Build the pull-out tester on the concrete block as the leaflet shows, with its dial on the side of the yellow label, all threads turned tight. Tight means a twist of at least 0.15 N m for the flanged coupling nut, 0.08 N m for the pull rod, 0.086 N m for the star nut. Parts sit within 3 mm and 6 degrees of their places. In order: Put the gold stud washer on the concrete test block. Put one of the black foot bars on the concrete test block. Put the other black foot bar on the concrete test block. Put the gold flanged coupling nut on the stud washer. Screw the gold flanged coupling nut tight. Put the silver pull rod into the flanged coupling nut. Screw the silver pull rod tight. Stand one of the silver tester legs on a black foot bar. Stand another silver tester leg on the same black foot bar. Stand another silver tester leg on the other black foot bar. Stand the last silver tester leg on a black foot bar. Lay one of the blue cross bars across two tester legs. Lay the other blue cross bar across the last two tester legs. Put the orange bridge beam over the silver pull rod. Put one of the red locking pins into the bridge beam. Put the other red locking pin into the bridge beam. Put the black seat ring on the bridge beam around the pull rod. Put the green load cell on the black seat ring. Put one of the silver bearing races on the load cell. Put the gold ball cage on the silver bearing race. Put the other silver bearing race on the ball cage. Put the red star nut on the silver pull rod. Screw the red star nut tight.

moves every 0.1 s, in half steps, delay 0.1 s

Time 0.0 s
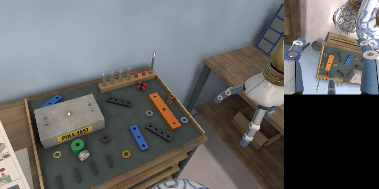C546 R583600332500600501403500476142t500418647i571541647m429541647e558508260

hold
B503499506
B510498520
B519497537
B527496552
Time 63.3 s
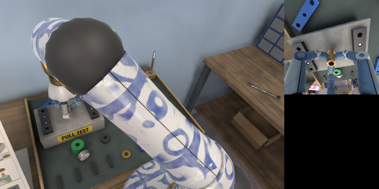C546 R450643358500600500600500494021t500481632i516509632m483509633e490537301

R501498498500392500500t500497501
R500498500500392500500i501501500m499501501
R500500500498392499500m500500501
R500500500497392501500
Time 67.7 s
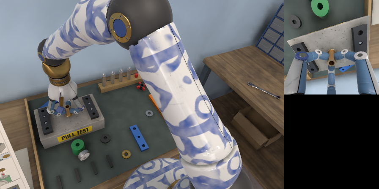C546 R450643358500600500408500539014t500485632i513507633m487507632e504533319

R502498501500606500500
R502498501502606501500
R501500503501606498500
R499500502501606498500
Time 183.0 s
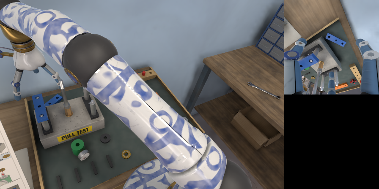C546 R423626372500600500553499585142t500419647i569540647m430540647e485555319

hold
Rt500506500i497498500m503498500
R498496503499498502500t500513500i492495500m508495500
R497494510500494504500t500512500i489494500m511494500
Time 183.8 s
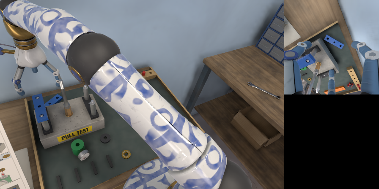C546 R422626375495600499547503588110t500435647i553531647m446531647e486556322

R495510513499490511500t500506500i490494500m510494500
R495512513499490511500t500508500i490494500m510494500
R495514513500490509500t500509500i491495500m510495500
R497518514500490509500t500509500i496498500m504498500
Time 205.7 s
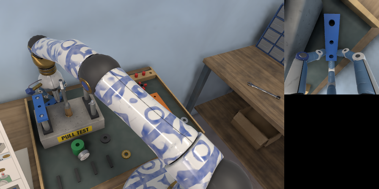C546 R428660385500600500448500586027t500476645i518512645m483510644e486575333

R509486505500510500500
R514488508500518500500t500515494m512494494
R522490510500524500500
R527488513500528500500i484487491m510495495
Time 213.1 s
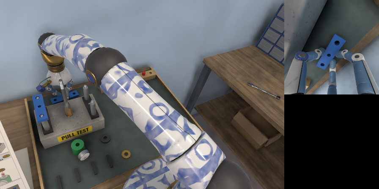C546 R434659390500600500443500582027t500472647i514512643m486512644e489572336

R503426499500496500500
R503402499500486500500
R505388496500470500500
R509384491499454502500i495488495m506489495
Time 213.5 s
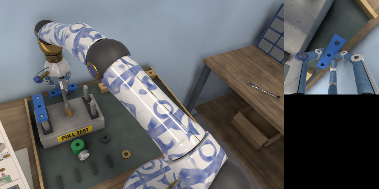C546 R434645390500600501440500580024t500472647i510513642m490513642e491565334

R516390488498442499500
R522400485498432499500i493489495m507489495
R525412480500426500500
R533424475500424500500
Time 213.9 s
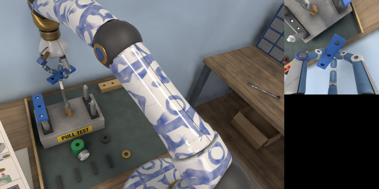C546 R437623388500600500413499549024t500472647i510512642m490513642e496552332

R537436470498424499500
R541448468498424499500
R548458463498426499500
R557466456498426499500
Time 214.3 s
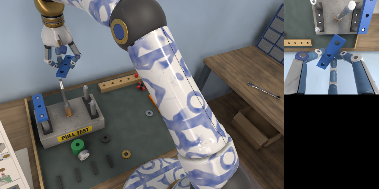C546 R445609382499600501400499495023t500472647i509512642m491512642e505538327

R565482449498438499500
R576504442498462499500
R570532445500482500500
R549556461
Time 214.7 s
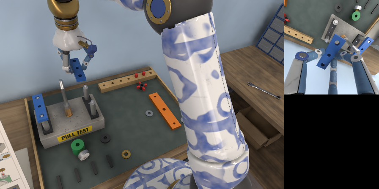C546 R459606372499600500411499454023t500472647i509512642m491512642e518524319

R527564481
R511554492
R504534497
R501512498
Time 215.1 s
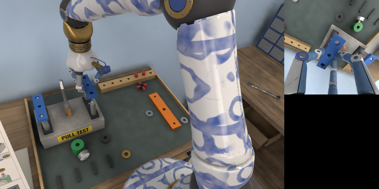C546 R466619366499600500412499452023t500472647i509512642m491512642e521522317

hold
hold
hold
R500500500
R500504500502500497500
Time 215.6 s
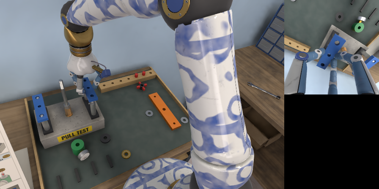C546 R466620366499600500412499452023t500472647i509512642m491512642e521522318

R499506502504500493500
R497508501504500493500
R497510501505500496500
R498508499504500497500
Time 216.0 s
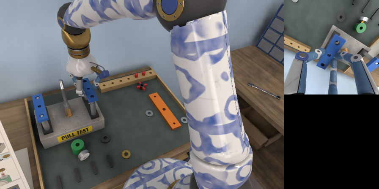C546 R466622366503600502412504452023t500472647i509512642m491512642e519523318

R501508498501500498500
R501510498
R500510500
R500508500
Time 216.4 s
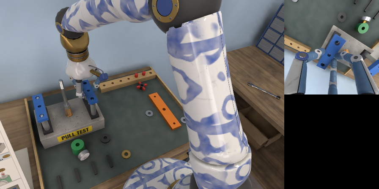C546 R466624366504600503412505452023t500472647i509512642m491512642e518524318

R503508499
R503508499
R500508500
R500504500
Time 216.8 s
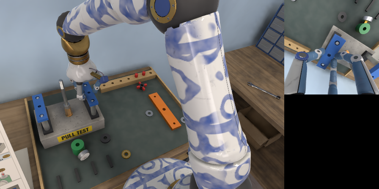C546 R466627366504600503412505452023t500472647i509512642m491512642e518524319

R500498500
hold
R500498500
hold
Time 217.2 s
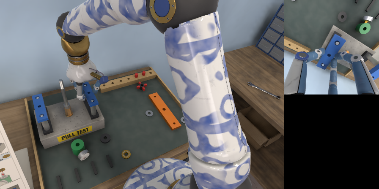C546 R466627366504600503412505452023t500472647i509513642m491513642e518525319

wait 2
Rt500512496i496494497m504494497
Rt500502500i499499500m501499500
R500496500t500499500i501500500m499500500
Rt500499500i502500500m498500500
R500496500t500499499i502501500m498501500
R500496500t500498499i503501500m497501500
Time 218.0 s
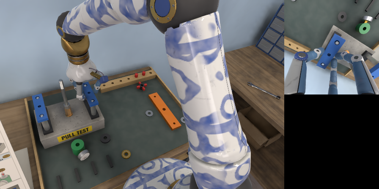C546 R466626366504600503412505452027t500469647i510514642m490514642e518524319

R500494500t500493499i512504502m487504502
R502490501t500489499i519506503m481506503
R508476502t500486500i523508503m477508503
R519462504t500491500i518506502m483506502
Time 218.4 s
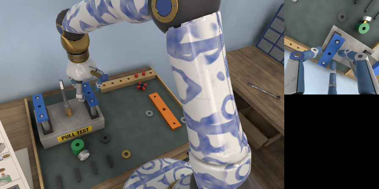C546 R466624367504600503412505452056t500458646i527519645m472519645e519523318

R548458508t500497500m489503501
R581462515497500501500i505501501
R598474521
R605486522497500501500
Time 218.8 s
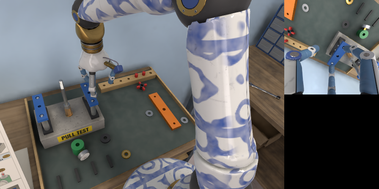C546 R481616370503600503412504452073t500455646i538522647m462522646e528518314

R605500522497500501500i501500500
R606508520
R603516521499500502500
R601524520
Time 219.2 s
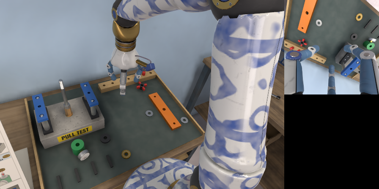C546 R503617374501600502413502452073t500455646i539522647m462522646e537515311

R598536521497500501500
R595544519
R590554518
R584562517500500500500
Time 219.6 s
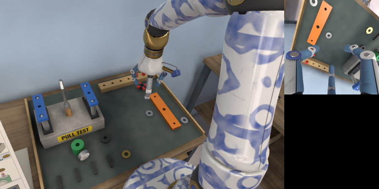C546 R524627379501600500413501452073t500455646i539522647m462522646e542516316

R573574513
R560580511500500500500
R544578507
R531568506
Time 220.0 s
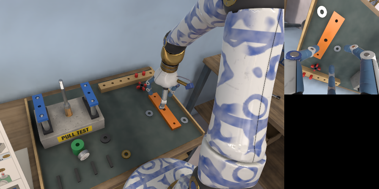C546 R537643381500600499413500451073t500455646i539522647m462522646e546522326

R519552504
R508536502
R504518500
hold
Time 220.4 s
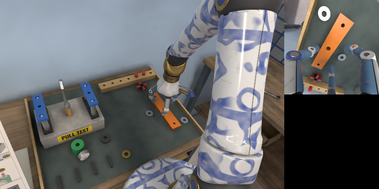C546 R540652382500600500413500451073t500455646i539522647m462522646e547526332

R500500500
hold
hold
hold
R503520499
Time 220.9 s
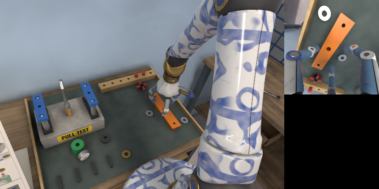C546 R540652382501600500413500451073t500455646i539522647m462522646e547526332

R504540500501502503500
R504542500
R501530498
R498514499
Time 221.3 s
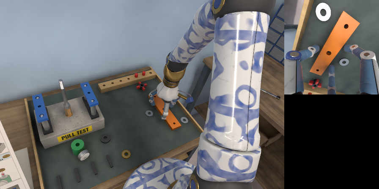C546 R540658382499600500412499452073t500455646i539522647m462522646e547529336

hold
hold
hold
Rm499501501
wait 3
Rm498501500
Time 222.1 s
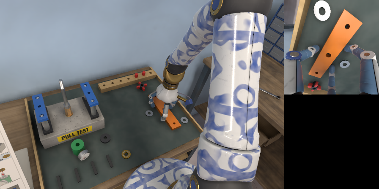C546 R540660382499600500412499452074t500455646i539522646m461523646e547530337

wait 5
Rt500506500i495497500m505497500
Rt500511500i490494500m510494500
Rt500512500i490494500m510494500
Rt500505500i490494500m510494500
Rt500503499i498498499m502498499
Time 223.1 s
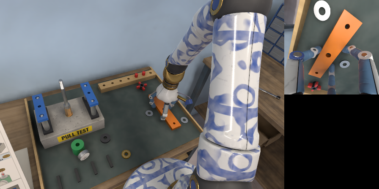C546 R540660382499600500412500452058t500462647i532519647m469519647e547530337

Rt500508497i492495497m507495497
R500504500t500514496i486491495m512492495
Rt500515496i487490495m513491495
Rt500517496i490489496m511490496
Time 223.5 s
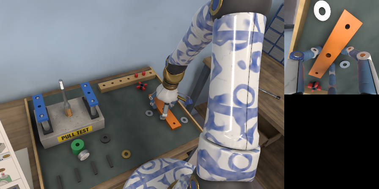C546 R540660382500600500412500452050t500463646i525518645m475518645e547530337

Rt500516496i494489497m507490497
Rm504489498
Ri495488497
hold
Ri496488497m503488498
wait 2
Ri497487497m502488497
hold
Rm501487497
hold
Ri498487498m500487498
hold
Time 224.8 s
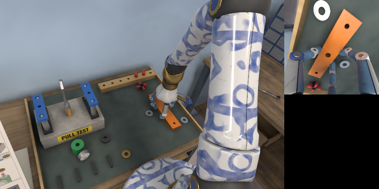C546 R540660382500600501412500452047t500462647i524516645m477516645e547530337

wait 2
R503498499
R503490499
R498468499
R494444499
R486416497500502500500
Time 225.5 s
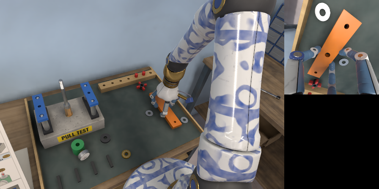C546 R540654382499600500412500452047t500461647i523516645m476515645e547526333

R477402496500506500500
R469396494500512500500
R463398493498520499500
R455402491498524499500
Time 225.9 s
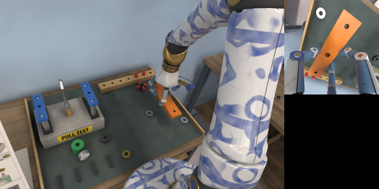C546 R535635380499600501409500458047t500461647i523515645m476515645e546519322

R449406490498528499500
R441412487500534500500
R436418487500536500500t500519494i500488497m501489498
R433428485498536499500
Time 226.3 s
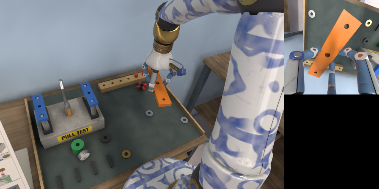C546 R521614377500600501402500482047t500461647i523515645m476515645e543513308

R433438485498538499500
R433448485499538502500
R433454485499538502500
R433460485500536500500
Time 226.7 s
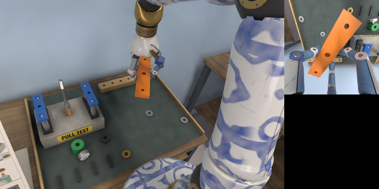C546 R507603374500600500401500510047t500461647i524515645m476515645e540512305

R433466485500536500500
R431470484500536500500
R431472484500536500500
R431476484500538500500
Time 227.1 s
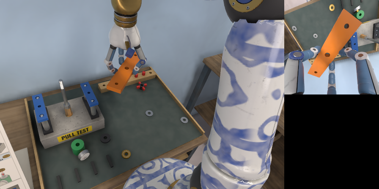C546 R494597371500600500406500533047t500461647i524515645m476515645e537513305

R433482485500538500500
R433486485500536500500
R431488484500536500500
R430490482500536500500
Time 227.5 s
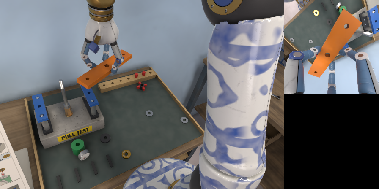C546 R478593367501600500420501561047t500461647i524515645m476515645e530515307

R429494483500536500500
R429500483502538501500
R429504483501536503500
R427510482499534502500
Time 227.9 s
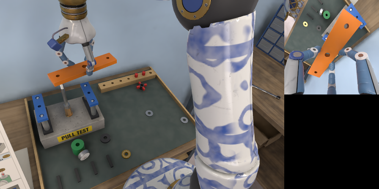C546 R464593364501600500437500578047t500461647i524515645m476515645e524517309

R431516484500528500500
R445520488500518500500
R463520488
R482512495
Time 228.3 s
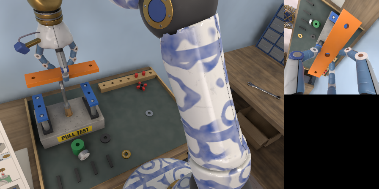C546 R450598360501600499452501588047t500461647i524515645m476515645e514523312

hold
R500496500
hold
hold
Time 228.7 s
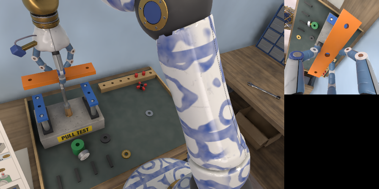C546 R449598360500600499452501587047t500461647i524515645m476515645e514523312

R497502501
R496506503500498500500
R495506502
R495506502
R497508501
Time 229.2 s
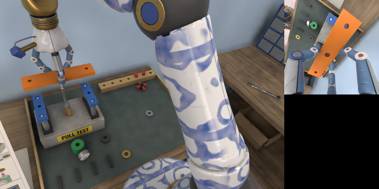C546 R448600360500600499451501587047t500461647i524515645m476515645e513524313

R499510502499500497500
R500508500
R500508500500500500500
R501510498
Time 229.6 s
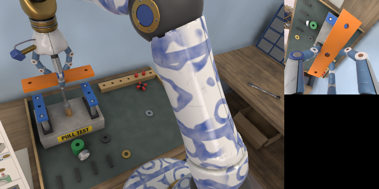C546 R448602361501600499451501587047t500461647i524515645m476515645e512525314

R500496500
hold
hold
hold
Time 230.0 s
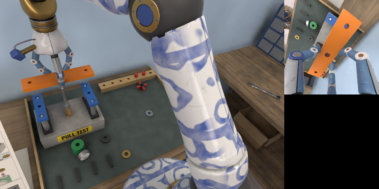C546 R448602361501600499451501587047t500461646i524515645m476515645e512525314

hold
hold
hold
R500494500
hold
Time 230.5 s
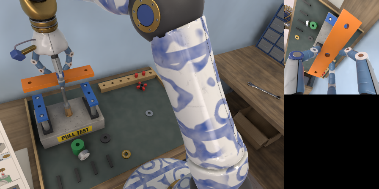C546 R448601361501600499451501587047t500461646i524515645m476515645e512525313

hold
R501500498
R501504498
R501508498
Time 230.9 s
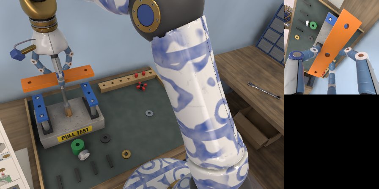C546 R448602360501600499451501587047t500461646i524515645m476515645e512525313

R500510500
R500496500
hold
hold
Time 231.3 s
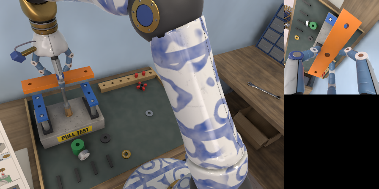C546 R448602360501600499451501587047t500460647i524515645m476515645e512525313

hold
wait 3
R500494500
hold
R501496503
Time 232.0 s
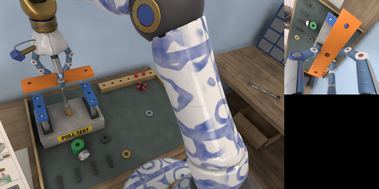C546 R448602360501600499451501587047t500461647i524515645m476515645e512525313

hold
R500504500
R501508498
R500510500
